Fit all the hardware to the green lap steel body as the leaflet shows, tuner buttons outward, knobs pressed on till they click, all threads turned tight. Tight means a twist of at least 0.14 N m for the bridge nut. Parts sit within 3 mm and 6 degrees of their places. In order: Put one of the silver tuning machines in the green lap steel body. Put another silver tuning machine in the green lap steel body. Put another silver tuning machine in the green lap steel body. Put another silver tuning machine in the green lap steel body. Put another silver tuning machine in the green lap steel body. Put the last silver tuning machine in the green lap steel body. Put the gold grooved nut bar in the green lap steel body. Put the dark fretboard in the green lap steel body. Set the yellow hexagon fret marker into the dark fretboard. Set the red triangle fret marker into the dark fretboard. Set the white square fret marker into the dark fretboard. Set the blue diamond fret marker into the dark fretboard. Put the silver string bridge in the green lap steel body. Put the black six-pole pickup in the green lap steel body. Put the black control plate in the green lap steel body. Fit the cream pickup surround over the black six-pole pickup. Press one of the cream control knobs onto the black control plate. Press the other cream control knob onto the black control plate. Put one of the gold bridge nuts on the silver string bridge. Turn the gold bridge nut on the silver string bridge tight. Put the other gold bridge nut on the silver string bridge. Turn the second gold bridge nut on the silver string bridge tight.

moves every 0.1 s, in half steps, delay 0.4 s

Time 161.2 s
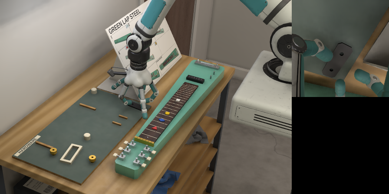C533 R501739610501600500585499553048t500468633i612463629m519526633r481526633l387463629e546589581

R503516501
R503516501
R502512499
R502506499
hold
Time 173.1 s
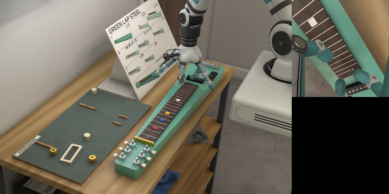C533 R545724626500600491531508595046t500469633i613464629m518525633r482525633l387463629e574573591

R449498450496424502500
R449498450498424501500
R447498451498424501500
R448498448496424500500
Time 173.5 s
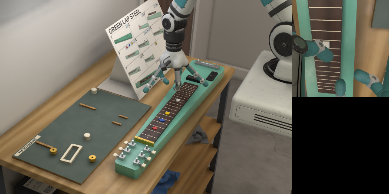C533 R535724616506599491482510598046t500469633i613464629m518525633r482525633l387463629e566573585

R448498448496424500500
R449498450496424500500
R449500450496424500500
R449500450496424502500
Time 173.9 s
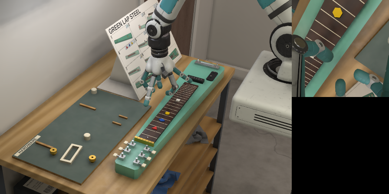C533 R522724604511599494426512567046t500469633i613464629m518525633r482525633l387463629e558574578

R449498450496424502500
R449496450494424500500
R450498452494424500500
R451500451496424502500
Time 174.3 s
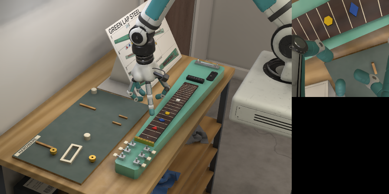C533 R510724593514599498402514516046t500469633i613464629m518525633r482525633l387463629e551576570

R451498451496424502500
R449496450494424500500
R450498452494422500500
R450498452494422500500
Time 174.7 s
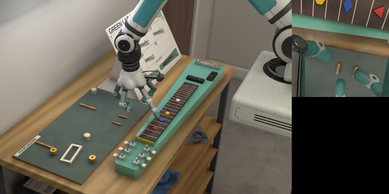C533 R499724582514599503409514460046t500469633i613464629m518525633r482525633l387463629e546578563

R450498452494424502500
R451498449494424502500
R451498451494424500500
R450498452494424500500
